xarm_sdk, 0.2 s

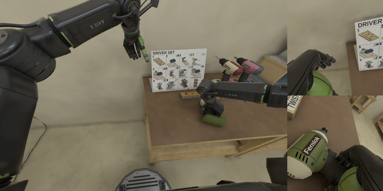R 420 -452 20, 0 1 -100, -39 -92 -1, 31, tips 15 17 124, 21 69 125, 4 58 126, -12 58 122, -27 90 109. L 577 -47 326, -10 -36 -93, -92 -31 23, 94, tips 15 8 124, 21 -102 126, 4 -101 125, -12 -101 122, -27 -99 105. Base. Camera 104 -10 541, 70 -6 -71, -9 -100 0
right.set_servo_cartesian([419.9, -451.9, 19.6, -179.6, 0.3, -22.9])
right.set_gripper_position(274)
right.move_thumb(15.2, 17.5, 124.2)
right.move_index(20.7, 69.1, 125.3)
right.move_middle(4.3, 57.7, 126.0)
right.move_ring(-12.3, 58.1, 122.2)
right.move_little(-27.4, 90.4, 108.8)
left.set_servo_cartesian([577.3, -46.8, 326.4, 166.3, -17.6, -66.9])
left.set_gripper_position(836)
left.move_thumb(14.8, 7.9, 124.3)
left.move_index(21.0, -101.5, 125.6)
left.move_middle(3.8, -101.4, 125.3)
left.move_ring(-12.5, -101.5, 121.5)
left.move_little(-27.5, -99.0, 105.1)
base.move(0.0, 0.0, 0.0)

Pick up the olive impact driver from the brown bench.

right.set_servo_cartesian([420.1, -451.5, 19.9, -179.6, 0.3, -22.9])
right.set_gripper_position(256)
right.move_thumb(15.3, 17.4, 124.2)
right.move_index(20.7, 69.2, 125.2)
right.move_middle(4.3, 51.7, 125.0)
right.move_ring(-12.3, 54.7, 121.2)
right.move_little(-27.1, 90.7, 108.9)
left.set_servo_cartesian([577.3, -46.6, 326.3, 166.3, -17.6, -66.9])
left.set_gripper_position(838)
left.move_thumb(14.6, 9.0, 123.9)
left.move_index(20.9, -101.9, 125.6)
left.move_middle(3.8, -101.6, 125.3)
left.move_little(-27.9, -100.7, 104.4)
base.move(0.0, -0.1, 0.0)
